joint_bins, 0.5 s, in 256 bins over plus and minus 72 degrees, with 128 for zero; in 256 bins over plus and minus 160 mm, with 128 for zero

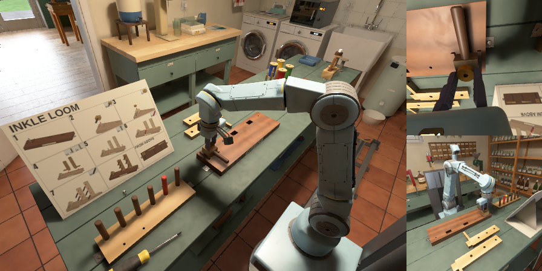R joints -14 16 6 94 -26 84 -12, 498 145 80, -2 0 -100, -13 99 0, 30. Torso joints 276. Camera 140 576 601, 51 -57 -65, -72 -70 5

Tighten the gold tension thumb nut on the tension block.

117 131 111 124 133 129 221 1 128
